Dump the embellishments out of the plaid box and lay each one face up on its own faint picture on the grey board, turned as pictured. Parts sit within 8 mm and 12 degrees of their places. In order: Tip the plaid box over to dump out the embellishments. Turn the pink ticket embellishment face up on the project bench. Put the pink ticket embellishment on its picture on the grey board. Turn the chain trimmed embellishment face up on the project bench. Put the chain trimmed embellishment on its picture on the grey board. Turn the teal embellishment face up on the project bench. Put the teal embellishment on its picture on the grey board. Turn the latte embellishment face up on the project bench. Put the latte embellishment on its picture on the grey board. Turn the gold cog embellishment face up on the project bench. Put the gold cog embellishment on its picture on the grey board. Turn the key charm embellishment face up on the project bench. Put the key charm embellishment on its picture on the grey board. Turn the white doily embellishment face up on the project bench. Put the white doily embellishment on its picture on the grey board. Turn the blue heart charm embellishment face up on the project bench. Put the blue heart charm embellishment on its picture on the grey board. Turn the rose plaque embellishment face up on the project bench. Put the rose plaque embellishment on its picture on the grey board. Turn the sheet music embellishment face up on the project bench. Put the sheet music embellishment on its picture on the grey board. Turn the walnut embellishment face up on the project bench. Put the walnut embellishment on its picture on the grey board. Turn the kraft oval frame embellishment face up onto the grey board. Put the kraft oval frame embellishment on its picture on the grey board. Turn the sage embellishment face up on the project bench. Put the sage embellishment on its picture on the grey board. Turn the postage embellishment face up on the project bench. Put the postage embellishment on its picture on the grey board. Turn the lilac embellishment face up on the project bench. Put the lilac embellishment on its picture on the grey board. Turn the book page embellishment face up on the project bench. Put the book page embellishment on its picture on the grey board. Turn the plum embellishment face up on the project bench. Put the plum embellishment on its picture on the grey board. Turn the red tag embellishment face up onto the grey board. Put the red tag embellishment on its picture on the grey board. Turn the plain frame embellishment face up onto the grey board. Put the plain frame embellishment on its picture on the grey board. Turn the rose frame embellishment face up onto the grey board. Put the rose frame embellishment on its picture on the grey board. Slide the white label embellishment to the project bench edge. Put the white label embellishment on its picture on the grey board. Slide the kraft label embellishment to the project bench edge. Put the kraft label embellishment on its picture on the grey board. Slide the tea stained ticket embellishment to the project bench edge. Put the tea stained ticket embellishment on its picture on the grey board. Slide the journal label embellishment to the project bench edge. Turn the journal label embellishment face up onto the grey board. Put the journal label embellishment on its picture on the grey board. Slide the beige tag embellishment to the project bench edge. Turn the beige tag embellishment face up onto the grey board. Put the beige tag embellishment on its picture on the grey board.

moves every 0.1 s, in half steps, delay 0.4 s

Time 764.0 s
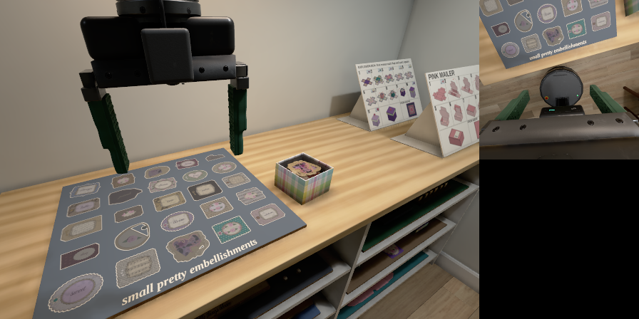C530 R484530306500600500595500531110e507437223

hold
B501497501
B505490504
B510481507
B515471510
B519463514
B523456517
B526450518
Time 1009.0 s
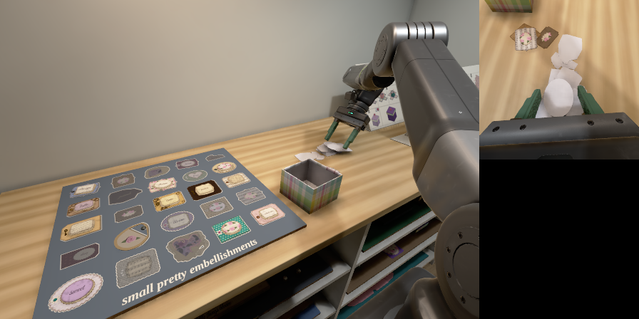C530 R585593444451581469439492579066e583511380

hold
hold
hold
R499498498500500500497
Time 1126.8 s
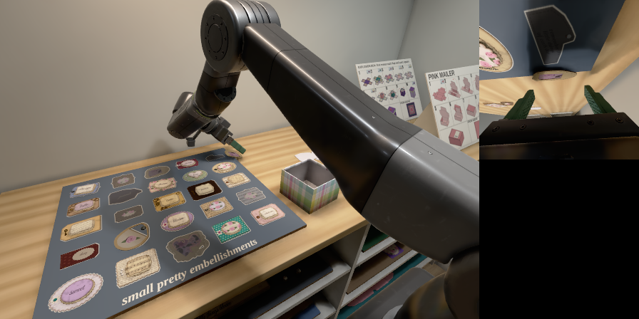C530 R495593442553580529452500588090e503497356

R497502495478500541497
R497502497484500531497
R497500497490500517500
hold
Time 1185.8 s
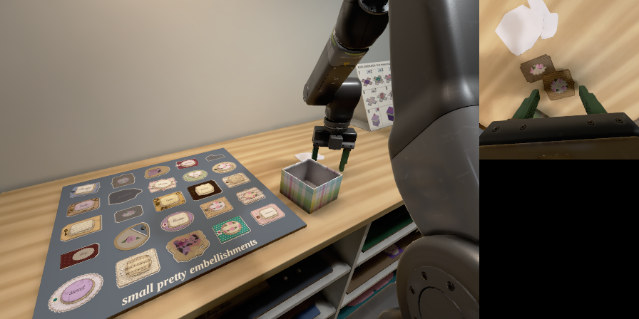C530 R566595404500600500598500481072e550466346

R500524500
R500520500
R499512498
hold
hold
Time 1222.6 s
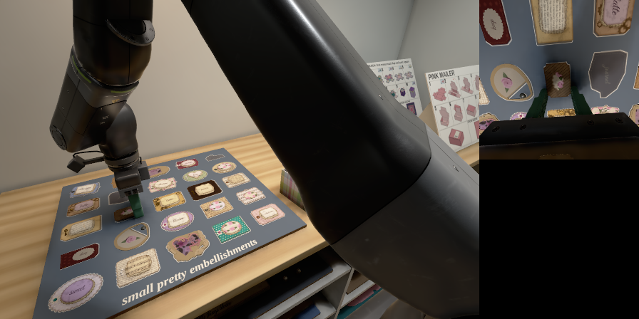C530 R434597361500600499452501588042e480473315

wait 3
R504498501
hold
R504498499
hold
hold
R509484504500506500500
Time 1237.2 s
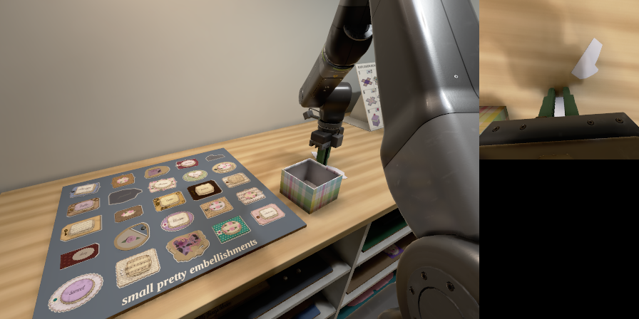C530 R567600417499600501579500561014e550474355

R516502473500510500500
R515502471498508501500
R515502469500506500500
R515502469
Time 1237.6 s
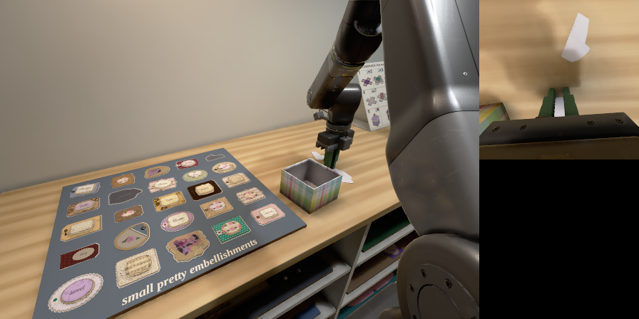C530 R572600413500600500588500548014e553473353

R512502468
R514502467
R514502465
R512502468
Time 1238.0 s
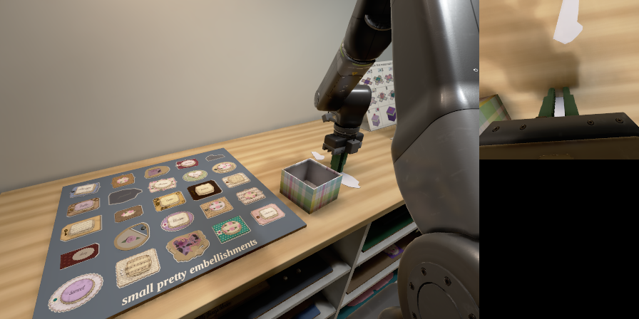C530 R576600407500600501591500542014e556470350

R511502470
R512502468
R512502468
R512502468
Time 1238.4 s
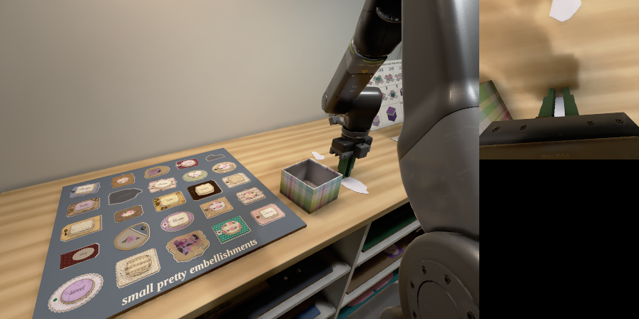C530 R579600400500600501591500542014e558467347

R512502468
R512502468
R513502470
R512502468
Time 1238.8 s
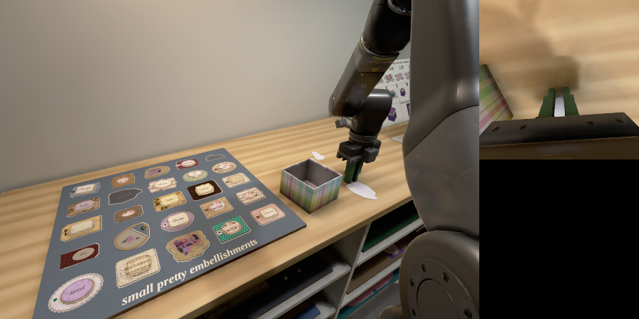C530 R582600394500600501591500542014e559465345

R509502473
R506502482
hold
hold
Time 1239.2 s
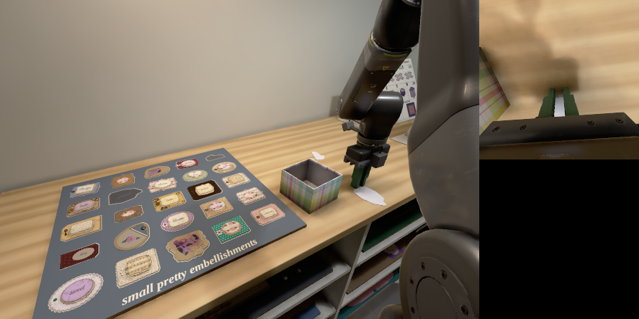C530 R584600388500600501591500542014e561464343

R503502489
R507502481
R508502477
R508502477
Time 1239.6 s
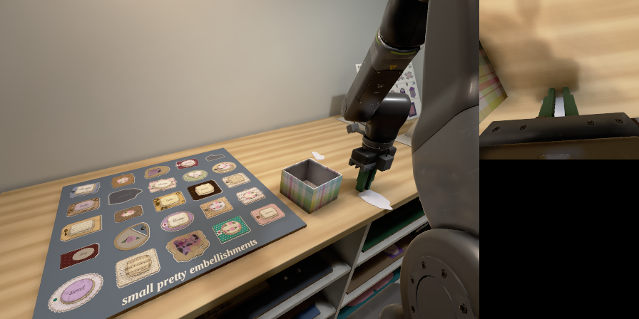C530 R585600385500600501591500542014e562463342

R508502477
R507502481500502500500
R503502489
R500502494
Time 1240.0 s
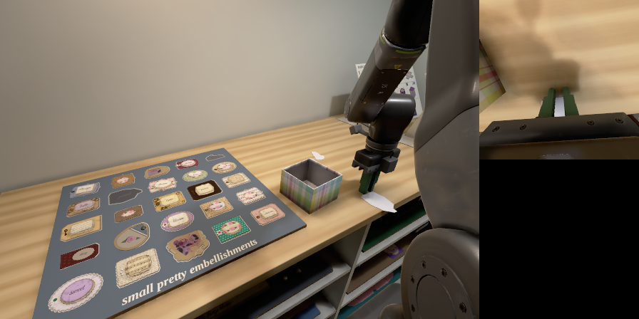C530 R587600382500600501591500542014e563462341

hold
hold
R498490501500500500540
R499480498503498503540
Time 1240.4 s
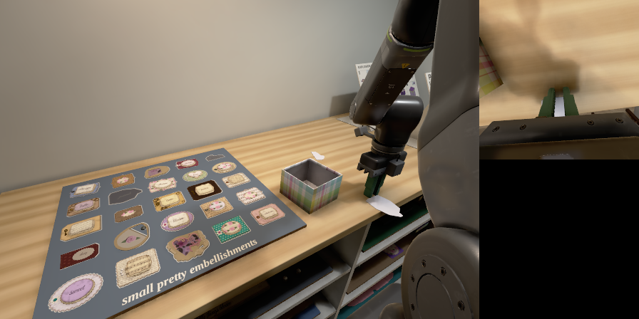C530 R588600379500600500591500541014e564461339

R506480478519496509540
R516486452533494516540
R520490443538494519522
R519494445538494519500
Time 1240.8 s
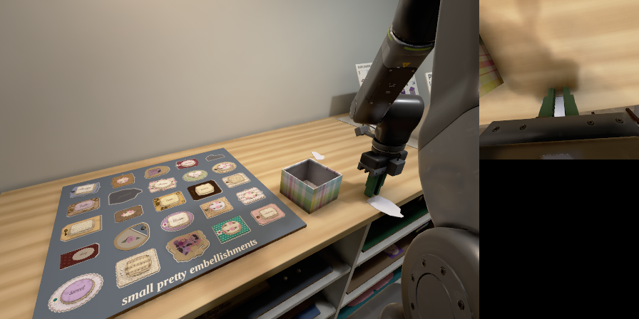C530 R588598378499600501591501542017e564460338

R515496457531494515500
R511498470522494511500
R504498482514496507500
hold
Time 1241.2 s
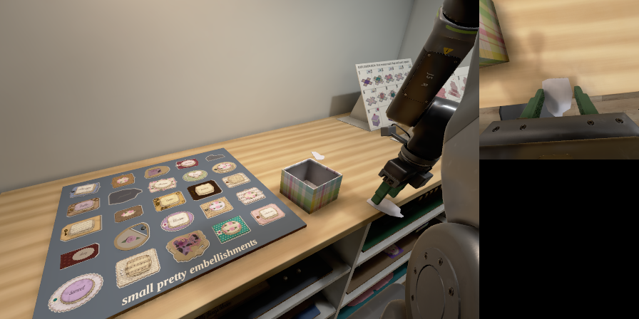C530 R592596369487596524589501545061e571455329

hold
hold
hold
hold
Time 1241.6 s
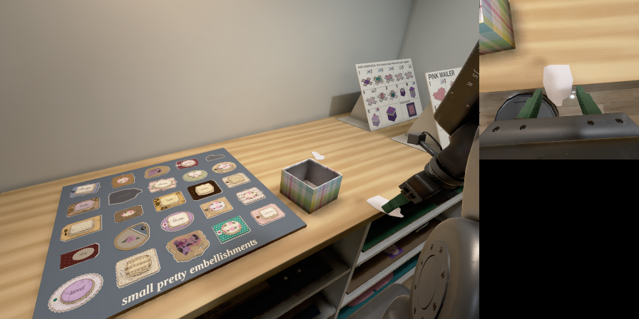C530 R594596363479590538588500548061e581454322

hold
R498500501
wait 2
R499502498
R499510496
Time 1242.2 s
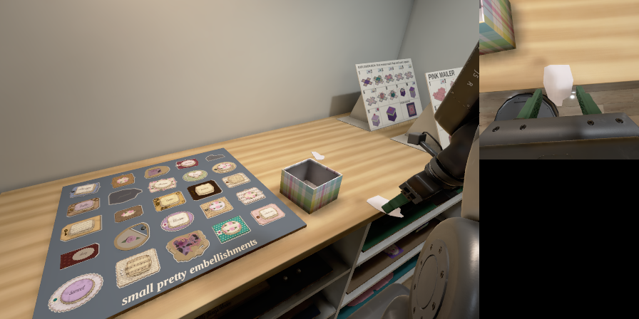C530 R594596363479590537588500548061e581454322

R499518496
R499520496
R499518498
R499512498
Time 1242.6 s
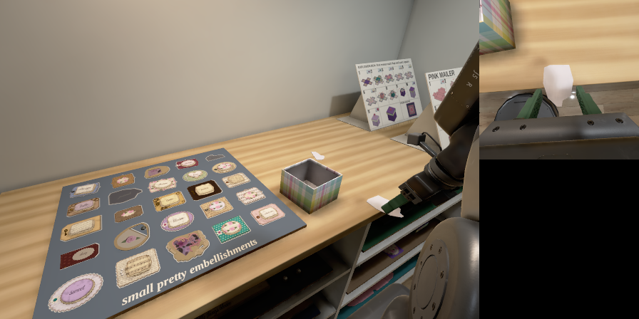C530 R594597363479590537588500548061e582455323

R498508499
hold
R499500498
hold
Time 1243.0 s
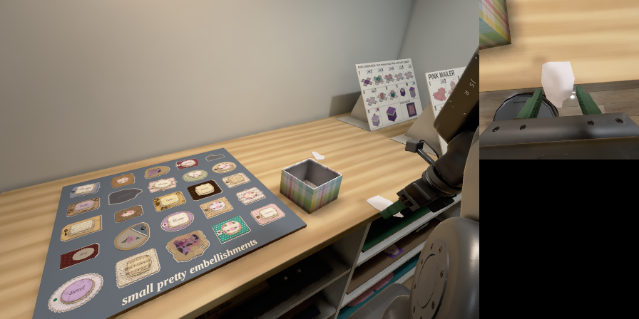C530 R594601363479590537588500548061e584457326

hold
R498500501500500500497
R498500501500500500496
hold
R499498498500500500497
hold
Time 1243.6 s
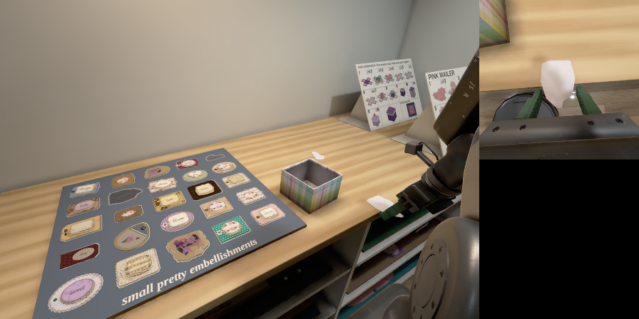C530 R594602363479590537588500548061e585458326

R499498498500500500497
hold
hold
hold
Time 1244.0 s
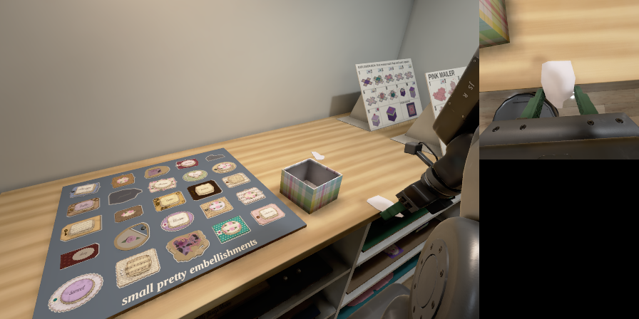C530 R594602363479590537588500548054e585458326

hold
R498486501
R495474503
R483474523
R476482542
R474488544
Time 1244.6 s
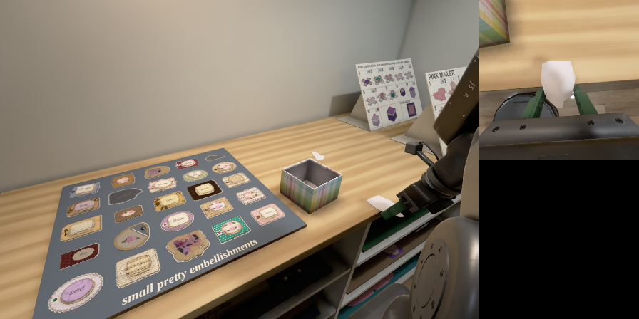C530 R594601363479590537588501548053e584457326

R480490534
R488494518
hold
hold
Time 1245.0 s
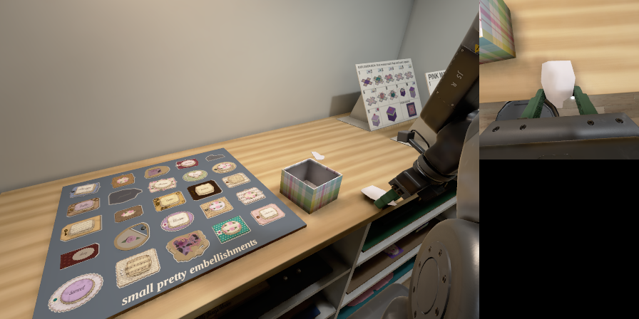C530 R590596370479591537588500548053e578455326

hold
hold
R499482498
R498460501
R490428503498496499500
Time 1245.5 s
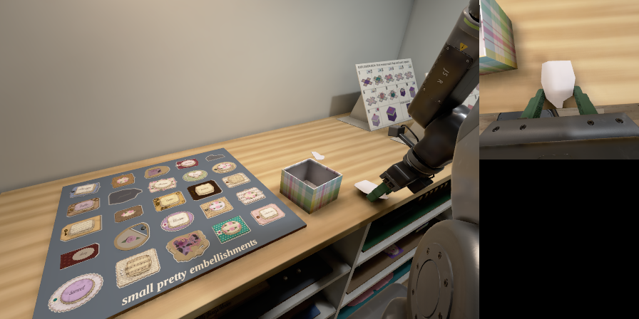C530 R589596373479591537588500548053e576455326

R481402507493490496500
R465392518487480489500
R448400530479468485500
R425428543471456477500
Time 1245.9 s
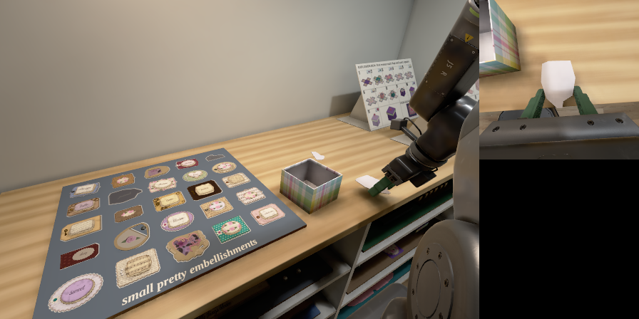C530 R588587373479591536587501549053e572450320

R410458551469448469500
R405482554469444463500
R408496551473446460500
R412500548476448457500
